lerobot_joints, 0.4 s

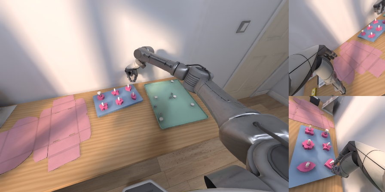R joints 70 34 -53 66 88 -64 -27, 792 -97 119, -1 0 -100, 42 91 0, 5, tips 15 32 134, 18 58 136, 7 47 73, -11 45 64. L joints -31 79 62 139 89 -86 33, 380 501 325, 0 0 -100, -100 0 0, 104, tips 9 10 133, 25 -112 135, 7 -113 135, -11 -113 131. Torso joints 655. Base. Head -15 44. Camera 134 -19 597, 69 -18 -70, -26 -97 0
{"right_j1.pos": 69.6, "right_j2.pos": 33.7, "right_j3.pos": -53.0, "right_j4.pos": 65.8, "right_j5.pos": 88.2, "right_j6.pos": -63.6, "right_j7.pos": -27.4, "right_grip.pos": 5, "right_thumb_x.pos": 15.5, "right_thumb_y.pos": 31.8, "right_thumb_z.pos": 134.2, "right_index_x.pos": 17.5, "right_index_y.pos": 58.2, "right_index_z.pos": 136.1, "right_middle_x.pos": 6.8, "right_middle_y.pos": 47.3, "right_middle_z.pos": 72.5, "right_ring_x.pos": -10.7, "right_ring_y.pos": 44.6, "right_ring_z.pos": 64.1, "left_j1.pos": -31.0, "left_j2.pos": 79.0, "left_j3.pos": 61.9, "left_j4.pos": 139.1, "left_j5.pos": 88.9, "left_j6.pos": -85.6, "left_j7.pos": 33.3, "left_grip.pos": 100, "left_thumb_x.pos": 8.8, "left_thumb_y.pos": 9.9, "left_thumb_z.pos": 133.1, "left_index_x.pos": 24.9, "left_index_y.pos": -112.4, "left_index_z.pos": 134.9, "left_middle_x.pos": 6.5, "left_middle_y.pos": -112.6, "left_middle_z.pos": 135.3, "left_ring_x.pos": -11.4, "left_ring_y.pos": -113.3, "left_ring_z.pos": 131.3, "t1.pos": 654.6, "forward.pos": 0.0, "left.pos": 0.0, "turn_left.pos": 0.0, "pan.pos": -14.9, "tilt.pos": 44.3}

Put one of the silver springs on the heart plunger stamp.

{"right_j1.pos": 70.7, "right_j2.pos": 27.7, "right_j3.pos": -54.7, "right_j4.pos": 59.2, "right_j5.pos": 83.9, "right_j6.pos": -59.7, "right_j7.pos": -23.8, "right_grip.pos": 0, "right_thumb_x.pos": 16.3, "right_thumb_y.pos": 40.3, "right_thumb_z.pos": 132.7, "right_index_x.pos": 18.7, "right_index_y.pos": 50.7, "right_index_z.pos": 133.6, "right_middle_x.pos": 6.8, "right_middle_y.pos": 47.3, "right_middle_z.pos": 72.4, "right_ring_x.pos": -10.6, "right_ring_y.pos": 44.6, "right_ring_z.pos": 64.0, "left_j1.pos": -31.0, "left_j2.pos": 79.0, "left_j3.pos": 61.9, "left_j4.pos": 139.2, "left_j5.pos": 89.0, "left_j6.pos": -85.7, "left_j7.pos": 33.4, "left_grip.pos": 100, "left_thumb_x.pos": 8.8, "left_thumb_y.pos": 9.9, "left_thumb_z.pos": 133.1, "left_index_x.pos": 24.9, "left_index_y.pos": -112.4, "left_index_z.pos": 134.9, "left_middle_x.pos": 6.5, "left_middle_y.pos": -112.6, "left_middle_z.pos": 135.3, "left_ring_x.pos": -11.4, "left_ring_y.pos": -113.3, "left_ring_z.pos": 131.3, "t1.pos": 654.6, "forward.pos": -0.1, "left.pos": 0.1, "turn_left.pos": 0.0, "pan.pos": -14.8, "tilt.pos": 44.4}
